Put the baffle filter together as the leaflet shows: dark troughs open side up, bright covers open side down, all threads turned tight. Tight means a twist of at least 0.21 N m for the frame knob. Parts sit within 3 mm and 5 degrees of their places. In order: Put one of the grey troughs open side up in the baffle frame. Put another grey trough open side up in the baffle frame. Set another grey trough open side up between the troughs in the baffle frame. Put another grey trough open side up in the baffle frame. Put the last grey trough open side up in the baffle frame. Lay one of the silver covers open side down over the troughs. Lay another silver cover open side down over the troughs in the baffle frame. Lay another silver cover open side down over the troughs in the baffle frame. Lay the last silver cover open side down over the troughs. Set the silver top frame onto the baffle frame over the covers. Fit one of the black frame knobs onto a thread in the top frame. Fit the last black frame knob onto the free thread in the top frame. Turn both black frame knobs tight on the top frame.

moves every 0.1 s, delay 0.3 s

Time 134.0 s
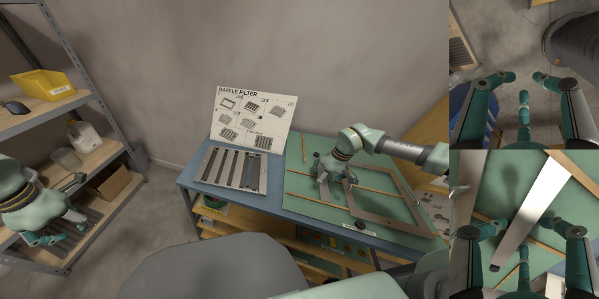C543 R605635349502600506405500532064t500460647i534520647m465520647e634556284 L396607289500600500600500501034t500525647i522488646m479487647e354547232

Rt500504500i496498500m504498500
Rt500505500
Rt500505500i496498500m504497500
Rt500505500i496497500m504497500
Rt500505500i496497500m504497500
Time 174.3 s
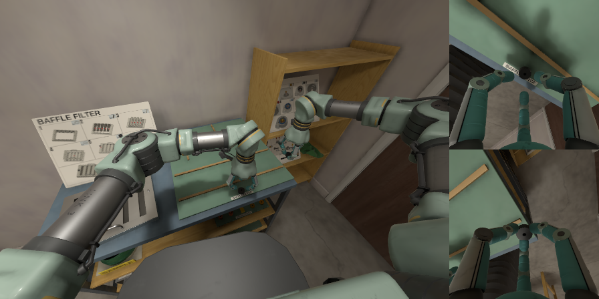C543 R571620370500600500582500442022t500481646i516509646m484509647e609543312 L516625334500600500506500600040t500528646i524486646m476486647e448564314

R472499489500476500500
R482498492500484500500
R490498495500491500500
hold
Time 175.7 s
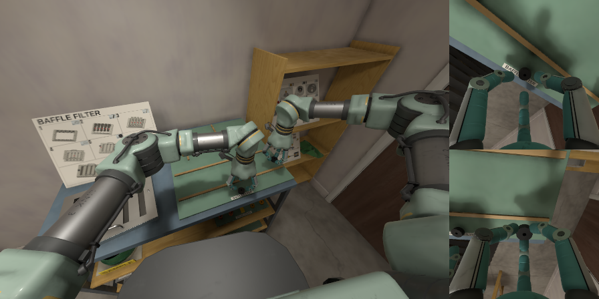C543 R554620364500600500600500491022t500481646i516509646m484509647e603541317 L516626335500600500506500600040t500528646i524486646m476486647e448564314

L500517498
L500514498
L499508499
hold
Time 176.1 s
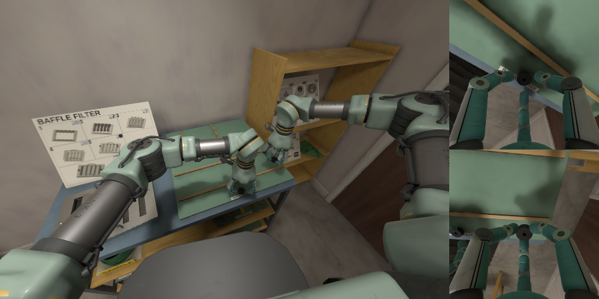C543 R554620364500600500600500491022t500481646i516509646m484509647e603541317 L517633334500600500506500600040t500528646i524486646m476486647e449568313

hold
hold
Lt500497500i497502500m504502500
Lt500496500i496502500
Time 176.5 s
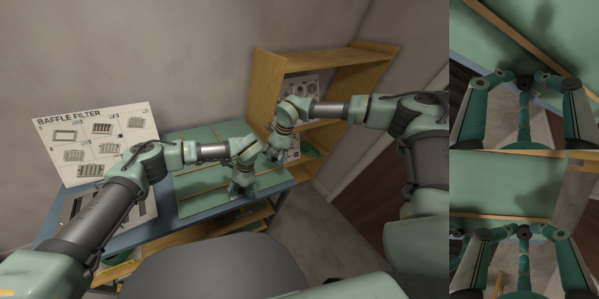C543 R554620364500600500600500491022t500481646i516509646m484509647e603541317 L517636334500600500506500600040t500528646i524486646m476486647e450571313

Li496502500m504502500
Lt500496500i496502500m504503500
Lt500496500i496502500m504503500
Lt500496500i496502500m504502500
Lt500496500i496502500m505502500
Lt500501500i499501500m501500500
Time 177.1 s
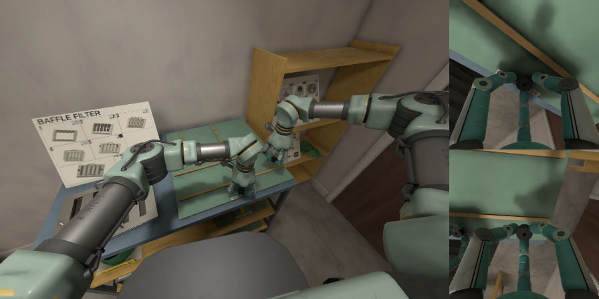C543 R554620364500600500600500491022t500481646i516509646m484509647e603541317 L517636334500600500506500600030t500523646i520488646m480489647e450571313

Lt500498499i496503498m505503498
Lt500494497i491505495m509506495
L499498498t500490496i488507494m512507493
R497498498500498500500 L499493498
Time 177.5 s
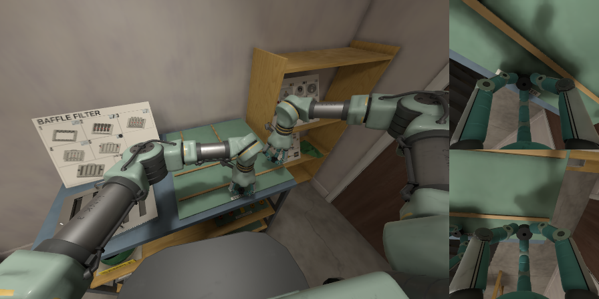C543 R554620364500600500600500491022t500481646i516509646m484509647e603541317 L517636334500600500506500600024t500520647i517490647m483490647e449571313

R494498496500495500500 L499486498
R485498492500486500500 L496473499500498500500m510506495
R476498489500477500500 L490463499500494500500
R466498485500467500500 L476462500500486500500
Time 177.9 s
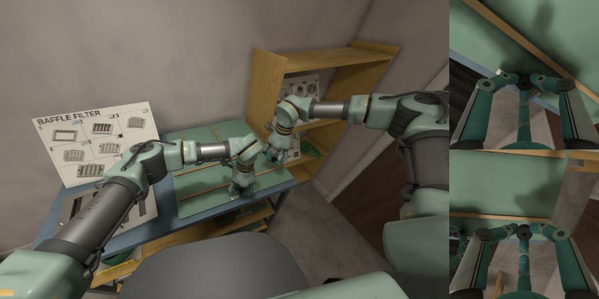C543 R554620364500600500600500491022t500481646i516509646m484509647e603541317 L516636334500600500506500600022t500520646i516491646m485491646e449571313

R460498482500462500500 L461469500500477499500
R460499482500463500500 L446481500500467499500e450501497
R466499485500468500500 L438490501500462500500
R477499489500478500500 L440497500499463500500
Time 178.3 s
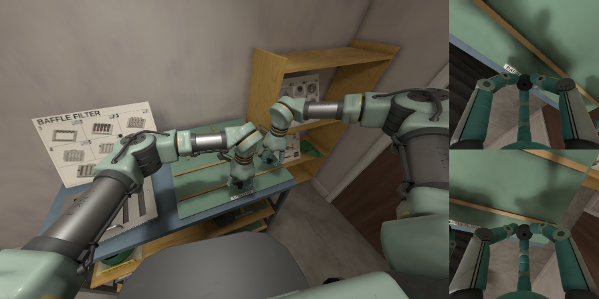C543 R547620361500600500599500516022t500481646i516509646m484509647e599540319 L513625334500600500499500600022t500520646i516491646m485491646e445564314

R487498493500487500500 L449498500499468500500
L466499499500478500500
L481499499500488501500
L492499499500495501500i490506495m509507495
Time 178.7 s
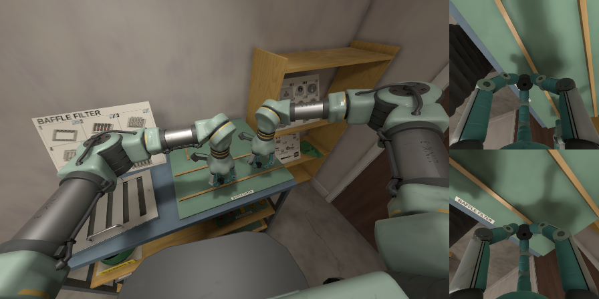C543 R535620356500600500584500554022t500481646i516509646m484509647e593538323 L494620335501600500457500590022t500520646i516491646m485491646e427564312

hold
hold
hold
hold
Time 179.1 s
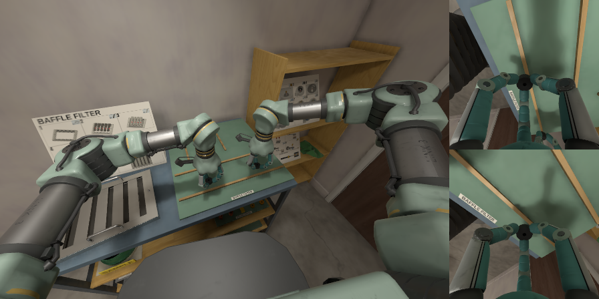C543 R534620355500600500581500558022t500481646i516509646m484509647e593538323 L484620335500600500440500580022t500520646i516491646m485491646e419566310

hold
B500506503
B500517508
B500530514
B501542519
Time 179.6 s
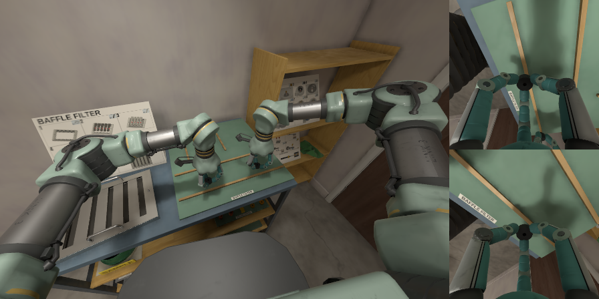C543 R534620355500600500582500558022t500481646i516509646m484509647e593538323 L484620335500600500439500579022t500520646i516491646m484492646e419566310

B501551524
B500558527
B499563530
B500565531
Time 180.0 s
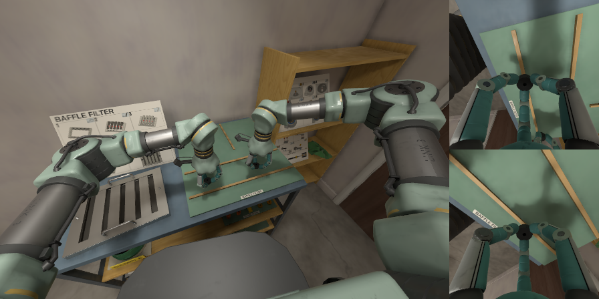C543 R532620355500600500582500558022t500481646i516509646m484509647e589538323 L482620335499600500439500579022t500520646i516491646m484492646e415566309

Li491507495m509507495 B500564530
B500562529
B500557527
B500550524
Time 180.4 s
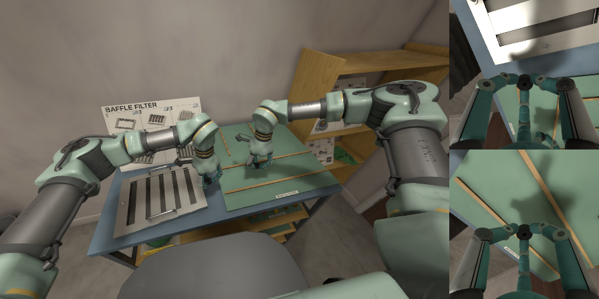C543 R534620355500600500582500558022t500481646i516509646m484509647e593538323 L484620335500600500439500579022t500520646i516491646m484492646e418566310

B500540519
B500529514
B500516508
hold
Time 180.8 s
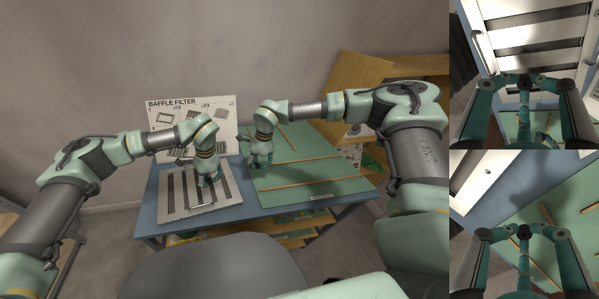C543 R535620355501600500582500558022t500481646i516509646m484509647e594538323 L485620335500600500439500579022t500520646i516491646m484492646e420566310

hold
hold
hold
hold
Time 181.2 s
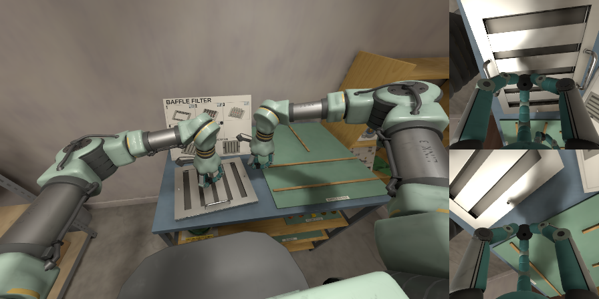C543 R535620355501600500582499558022t500481646i516509646m484509647e595538323 L485620336501600500439500579022t500520646i516491646m484492646e421566311

hold
hold
Rt500508497i487493493m513493493
hold
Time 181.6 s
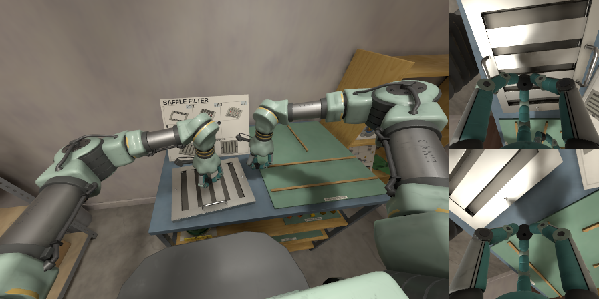C543 R534620355500600500582500558022t500481646i516509646m484509647e591538323 L484620335500600500439500579022t500520646i516491646m484492646e418566310

Lt500490495i491507495
hold
hold
R496498498500498500500 L496499499500498500500
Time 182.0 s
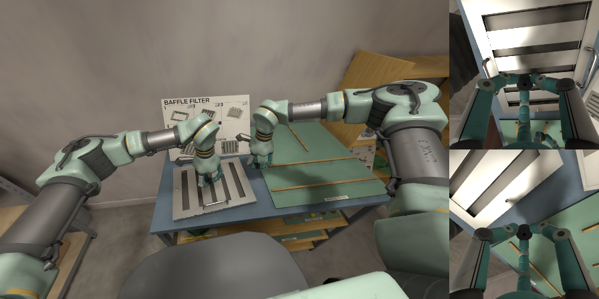C543 R534620355500600500582500558022t500481646i516509646m484509646e593538323 L484620335500600500439500579022t500520646i516491646m484492646e419566310

R493498497500494500500 L492499499500496500500
R486498494500487500500 L481499499500489500500
R479498492500481500500 L469498500500482500500
R474498491500478500500 L456498501500474500500
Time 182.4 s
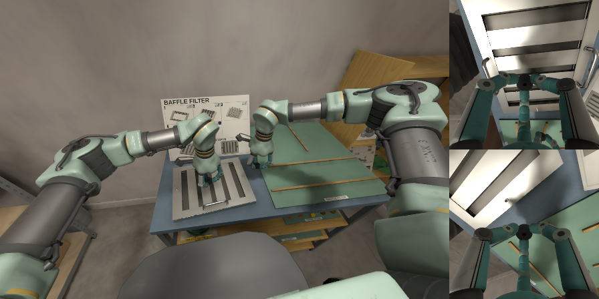C543 R534620355500600500581500558022t500481646i516509646m484509646e592538323 L484620335500600500439500579022t500520646i516491646m484492646e418566310

R474499491501478500500 L448499502500469500500
R481501492500483500500 L446499502500468500500
R488502494500489500500 L451499501500470500500
R495503497 L460499501500476500500
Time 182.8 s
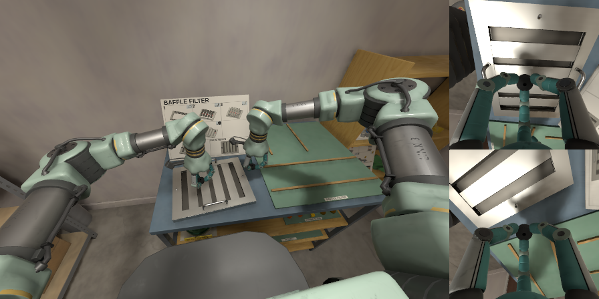C543 R527620353500600500568500573022t500481646i516509646m484509646e587537325 L474620336500600500425500566022t500520646i516491646m484492646e410567307

R498503498 L470500500500481500500
R500503499 L482501500500488500500t500490496i491508495m508508496
R501503499 L490502499
R501502499 L496503499500498501500
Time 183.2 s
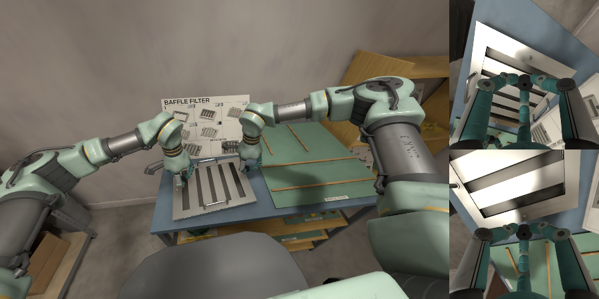C543 R523621352500600500555500583022t500481646i516509646m484509646e584537327 L459620337500600500407500537022t500520646i516491646m484492646e398569300

R501502499 L499503499
R500501499 L500503499
L500502499
L500502499
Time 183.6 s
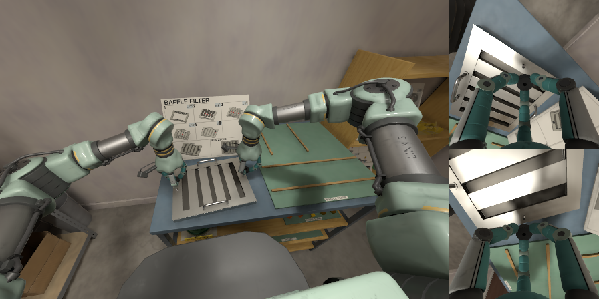C543 R522623351500600500555500584022t500481646i516509646m484509646e584538327 L452621337500600500403500523022t500520646i516491646m484492646e394570298

L500502499
hold
L500501499
hold
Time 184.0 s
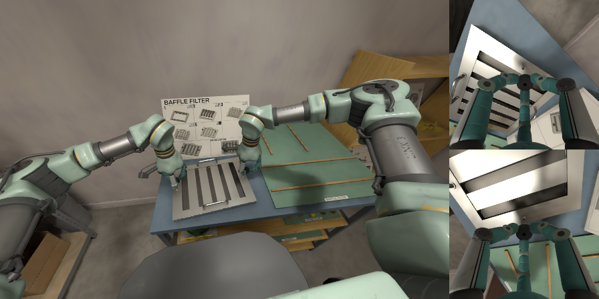C543 R522623352500600500555500583022t500481646i516509646m484509646e584539327 L452622337500600500403500523022t500520646i516491646m484492646e394570298

hold
hold
hold
hold
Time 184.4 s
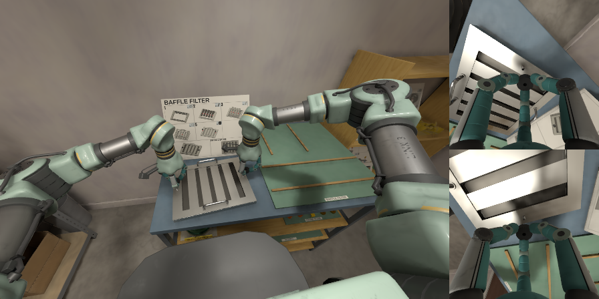C543 R522623352500600500555500583022t500481646i516509646m484509646e584539327 L452623337500600500403500523022t500520646i516491646m484492646e394571298

hold
L501498499i492508496m509507495
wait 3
R497505499 L499504496501500500500
R494510499500500501500 L498510493
R493513498500500502500 L497513491501500501500
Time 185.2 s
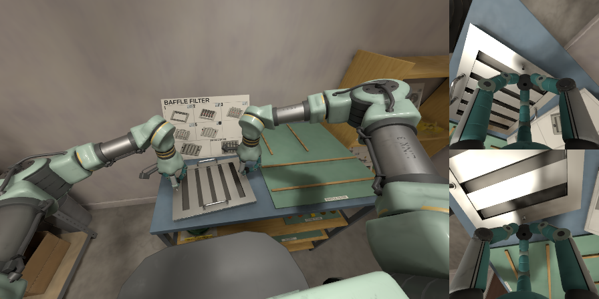C543 R522623352500600500555500583022t500481646i516509646m484509646e584539327 L452623337500600500403500523022t500520646i516492646m484492646e395571298

R494512498 L497512492
R497509499 L498509495
R499507499500499500500t501509496i487492493m512495494 L500507497501499500500
R500504499500493500500 L500504499501493500500
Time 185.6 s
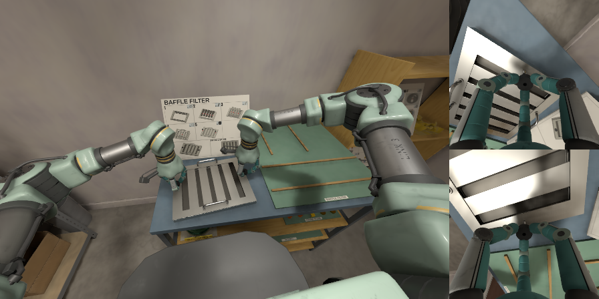C543 R521627351499600500555501584022t500481646i516509646m484509646e583541328 L451627336499600501403499523022t500520646i516492646m484492646e394573296

R500502499500486500500 L500502500500486500500
R499500499500482500500 L500500499500482500500
R499499499501481500500 L500499499500481500500
R500498498501481500500 L500498498500481500500
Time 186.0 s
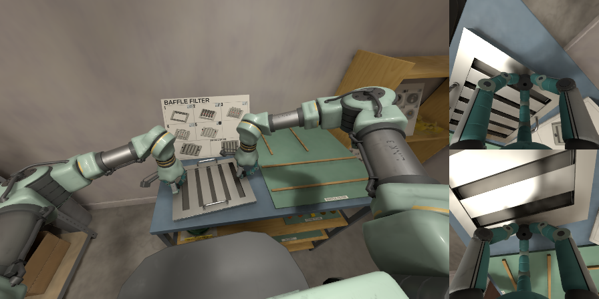C543 R520630352498600500551501586022t500481646i516509646m484509646e582543329 L451630335499600501402498518022t500520646i516492646m484492646e393575295

R501498498500480500500 L501498498500480500500e502501501
R501498499500480500500 L501499499500480500500
R501499500500481500500t501509496i487493494m512494494 L501499500500481500500
R501499500500481500500 L501500500500481500500e502501501
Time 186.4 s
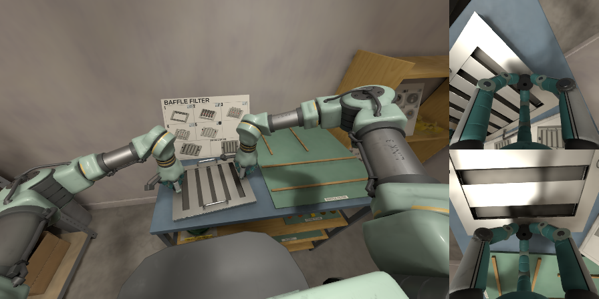C543 R520630352499600500532501595022t500481646i516509646m484509646e581543329 L451630335498600501400498498022t500520646i516492646m484492646e394577295

R500500499500481500500 L500500500500481500500
R500501499500480500500 L500501499500481500500e501500501
R500502499500481500500 L500502499500481500500
R500503499500481500500 L500503499500481500500
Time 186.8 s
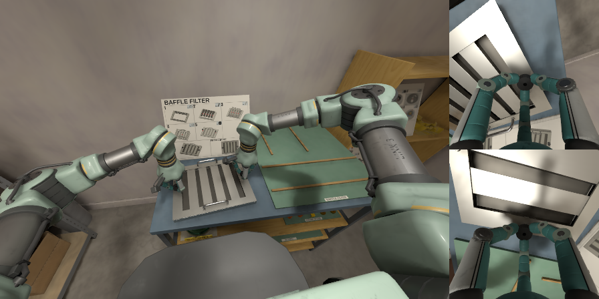C543 R520630352499600499505501600022t500481646i517509647m484509646e581542329 L451630335498600500405498470022t500520646i516492646m484492646e395578296

R500503499500482500500 L500503499500481499500
R500502499500487500500 L500502499500487499500
hold
hold
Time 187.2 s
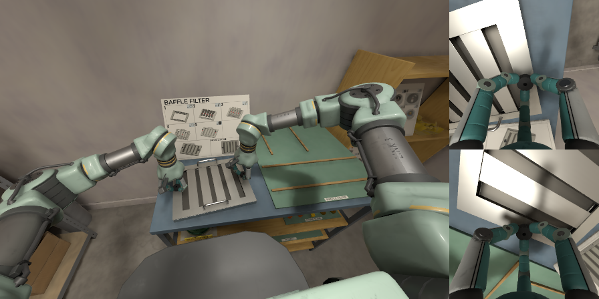C543 R520631352499600499481501598022t500481646i517509647m484509646e580541329 L451631335498600500414498448022t500521646i516492646m484492646e395578296

hold
R500499499501524499500 L499499498500525499500
R500498498502548499500 L498498498501549499500
R500498498501565499500 L498498498501566499500
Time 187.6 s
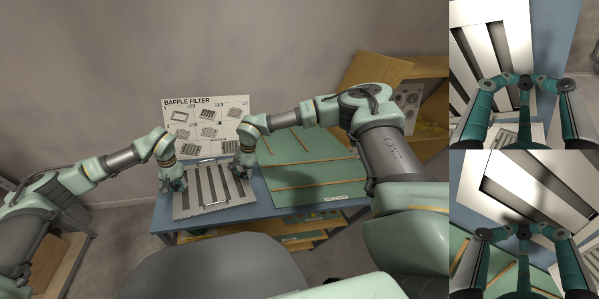C543 R520631352499600499473501596022t500481646i516509646m484509646e580542329 L451632336499600500419499441022t500521646i516492646m484492646e395580295

R500498499501569499500 L499498498501570499500
R500499499500570500500t501509496i486495493m511493494 L499498499500571500500
R500499499500570500500 L499498499500571500500
R500499499500570500500 L499498499501570500500
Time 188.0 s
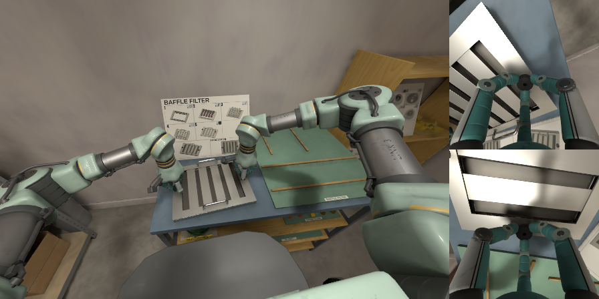C543 R520631352500600500518500598022t500481646i517508647m485510646e580543329 L451631335500600500401500484022t500520646i516491646m484492646e393576295

R500499499500570500500 L499498500501570500500
R500498499501570500500 L499498500501571500500
R500498499501570500500 L499498500501571501500
R500499499500570500500t501509496m511492494 L500498500501571500500
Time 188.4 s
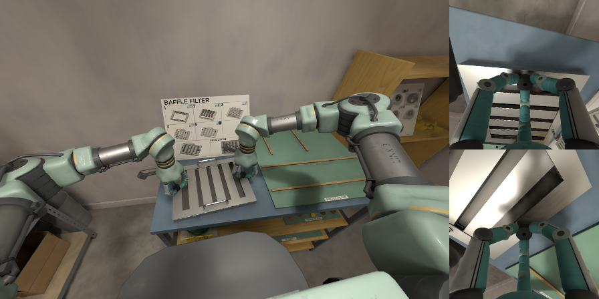C543 R520631352500600500592500540022t500481646i517508646m484509646e582547329 L451631335501600500432500574022t500520646i516491646m484492646e392568296

R500499499500570501500 L500498501501570500500
R500499499500570500500 L500498501501570500500
R500498499500570500500 L500498501501571500500
R500498499500570500500 L501498500501571500500
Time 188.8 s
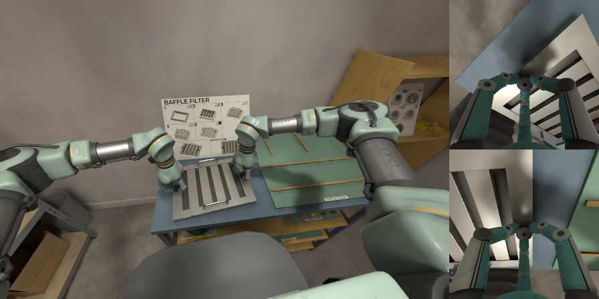C543 R520632352500600500590500456022t500481646i516509646m484509646e583551329 L451632335500600500514500599022t500520646i516491646m483492646e392561297

R500499499500569500500 L501498500501571500500i493509495m510506495
R500499499501569500500 L501498500501571500500
R500499499501570500500 L502498500501571500500
R500499499500570500500e500512499 L502499500500571500500
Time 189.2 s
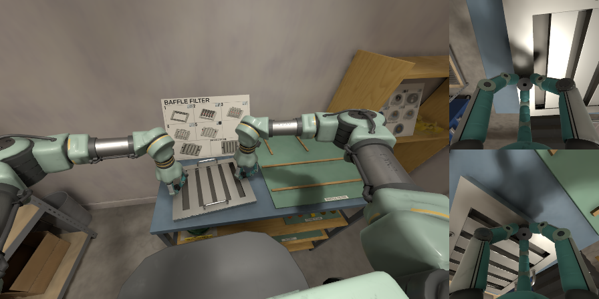C543 R520631352500600500524500403022t500481646i516509646m484509646e585557328 L450632335501600500585499553022t500520646i516491646m483492646e392555298

R500499499500570501500 L502498499500571500500
R500499499500570501500 L501498499500571500500
R500499499500570500500 L501499499501571500500
R500499499500570500500 L501499499501571500500
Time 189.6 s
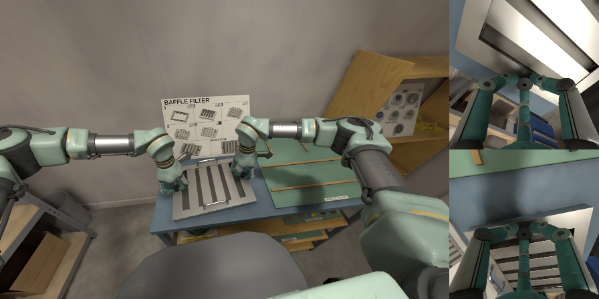C543 R520632352500600500442500418022t500481646i516509646m484509646e586562328 L450632335500600500595500468022t500520646i516491646m484491646e394549299

R500499499500569500500 L501498498501571500500
R500499499501569500500 L501498498500571500500
R500499499501566500500 L501499498500567501500
R500499499500546500500 L501499498500546501500
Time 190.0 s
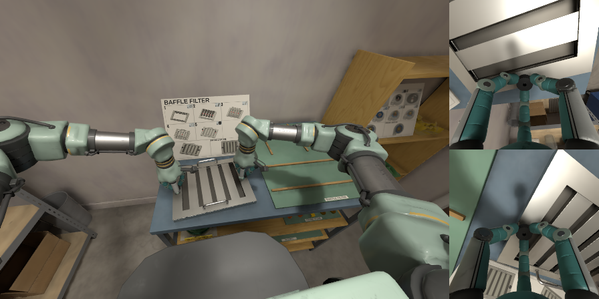C543 R520632352500600500400500492022t500481646i516509646m484509646e586567327 L450632335501600501536500407022t500520646i516491646m484492646e396545300

R500499499500523500500 L500498498500523500500
hold
L500499498
hold
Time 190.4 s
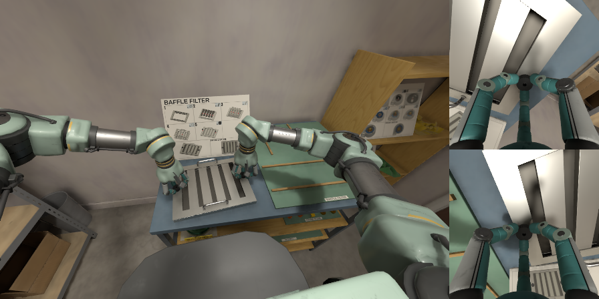C543 R520632352500600500419500558022t500481646i516509646m484509646e586573326 L451632335500600500466501406022t500520646i516491646m484492646e397541300

R500498499500499500500t501507497i489496495m508495496 L500499498500498500500t500492496i494507496m507505496
R500498499500492500500t500502499i496499499m503498499 L500498498500492500500t500497499i498503499m502502499
R500499499500482500500t500499500i501500500m499500500 L500498498500482500500t500501500i501500500m499500500
R500499499500463500500t500498500i502501500m498501500 L500498498500463500500t500502500i502499500m498499500
R500499498500445500500t500497500i503501500m498502500 L500499498500446500500t500503500i503498500m497499500
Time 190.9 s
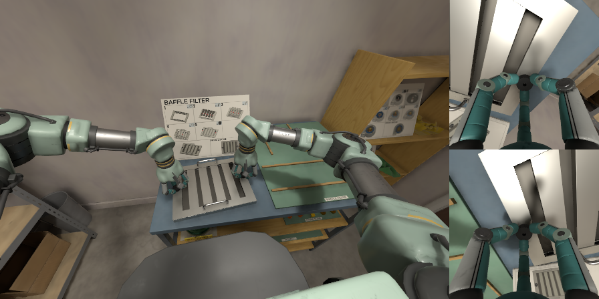C543 R520632352500600500420500559022t500480646i516509646m484509646e585574326 L451632335501600500464501407022t500520646i516491646m484491646e397541300

R500498498500433500500t500497500i503501500m498503500 L500499499500435500500t500503500
R500498498500429500500t500499500 L500499499500431500500
R500498499500429500500t500499500i502501500m498502500 L500499499500430500500i502499500m498499500
R500498499500429500500 L500499499500430500500m498498500
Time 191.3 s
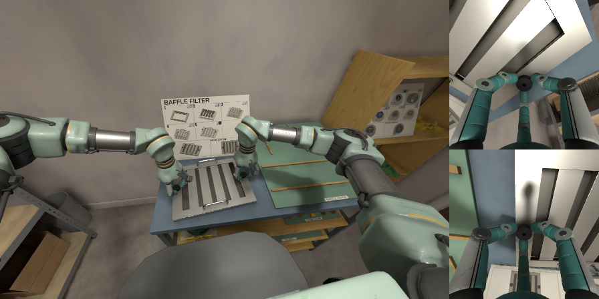C543 R520632351500600500401500514028t500477646i519511647m481510647e586571326 L451632335500600500512500401028t500523646i519489646m481489647e397542300

R500498499500429500500t500499500i501501500 L500499499500430500500
R500498499500428500500 L500498499500430500500t500501501
R500499499500428500500 L500498499500430500500
R500499499500428499500 L499498499500430500500
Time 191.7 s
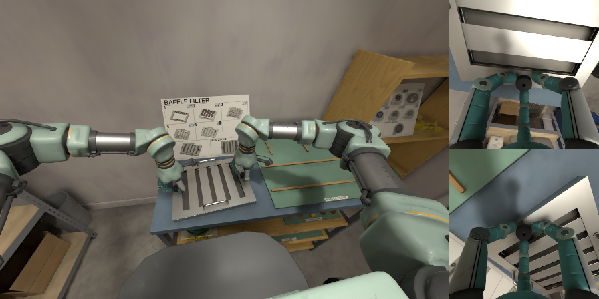C543 R520632352500600500419500441032t500476646i521511647m479512647e586564327 L451632335500600500577500436032t500524646i521488646m479489647e395546300

R500499499500428499500 L500499499500430500500
R500498498500428500500 L500499499500430500500e497519498
R500498498500429500500 L500499499500430500500
R500498499500429500500 L500499498500430500500
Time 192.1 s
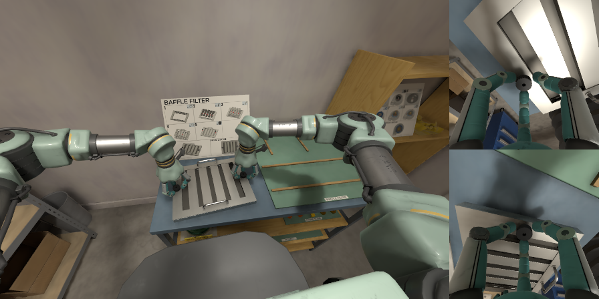C543 R520632352500600500496500400033t500476646i521512647m479512647e585558328 L451631335500600500598500518034t500525647i521488646m478487647e394551299

R500498499500428500500 L500498498500430500500
R500498499500428500500 L500498498500430500500
R500498499500428500500 L500499499500430500500
R500499499500429500500 L500499499500431500500
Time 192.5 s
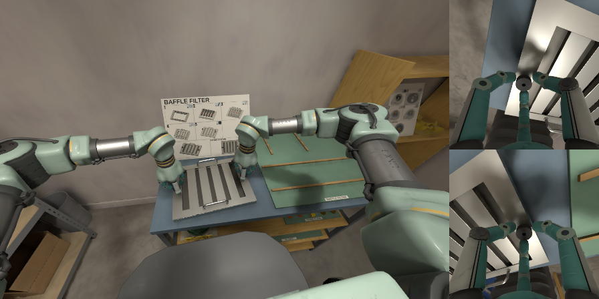C543 R520631352500600500575500434033t500476646i521512647m479512647e584553329 L451631335500600500550500587034t500525647i521488646m478487647e392557298

R500499499500429500500 L500499499500431500500
R500499499500429500500 L500498499500430500500
R500498499500428500500 L500499499500430500500
R500498498500428500500 L500499499500430500500
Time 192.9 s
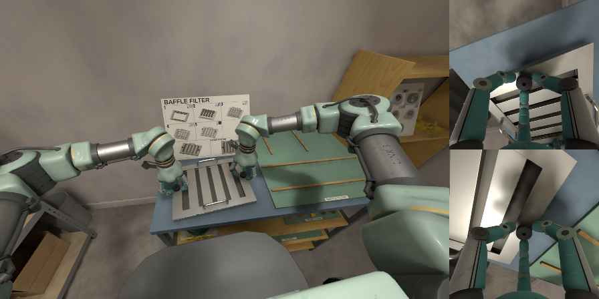C543 R520631352500600500596500527033t500476646i521512647m479512647e583548329 L451631335500600500456500590034t500525647i521488646m478487647e392563297

R500498499500428500500 L500499499500430500500
R500499498500428499500 L500499499500430500500e505524497
R500499499500428500500 L500499499500431500500
R500499499500433500500 L500499498500435500500
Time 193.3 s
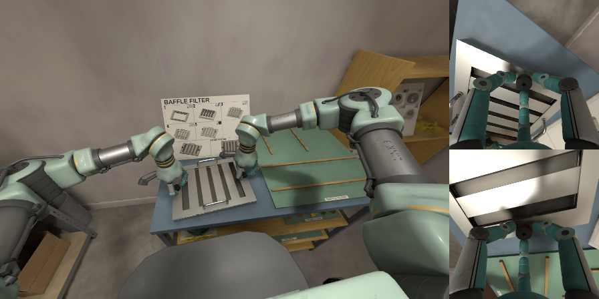C543 R520631352500600500539500592033t500476646i521512647m479512647e581544329 L451631335501600500403500525034t500525647i521488646m478487647e392570296

R501499499500453500500 L500499499500454500500
R500498499
hold
hold
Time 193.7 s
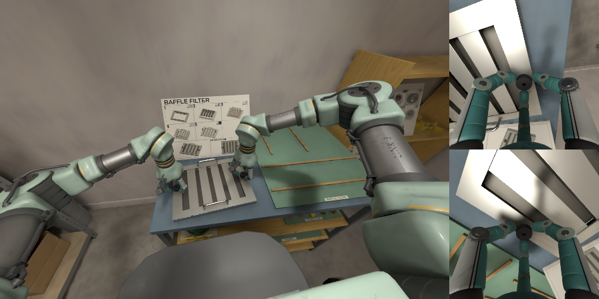C543 R520631352500600500464500593033t500476646i521512647m479512647e579541329 L450631335500600500412501452034t500525647i521488646m478487647e393578294

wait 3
R501499499
hold
hold
Rt500504500i495498500m504498500 Lt500494500i496502500m505503500
hold
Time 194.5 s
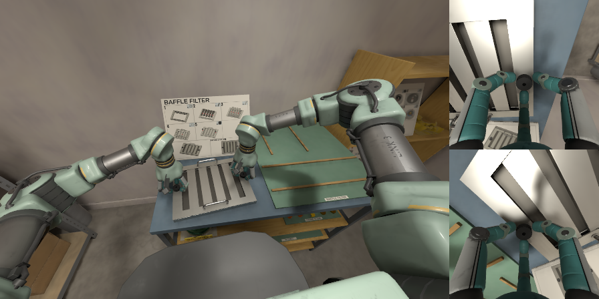C543 R520631352500600500446500584033t500476646i521512647m479512647e579540329 L451631335500600500423500436034t500525647i521488646m478487647e394580294

Rt500504500i495497500m504498500 Lt500494500i496502500m505503500
Rt500504501i499499500m504498500 Lt500499500i496502500m505503500
Rt500504500m504498500 Lt500500499i498501500m501501499
Rt500501499i496498498m502499499 Lt500494498i496503498m505503497
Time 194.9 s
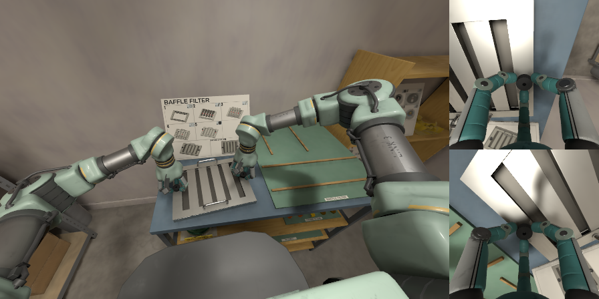C543 R520631352500600500446500584027t500478646i519511647m481511647e579540329 L451631335500600500423500436027t500521647i519489647m481489647e394580294

Rt500504497i491495496m506496496 Lt500490496i491505495m510506495
Rt500506497i489493495m509495495 Lt500488495i488507493m513507493
R500499498500513500500m508495496 L500498498500513500500
R501498498500537500500 L501497498500537500500t500491496i490506495m510506495
R501498498500558500500i491495496 L501497498500558500500t500493497i493505496m509504496
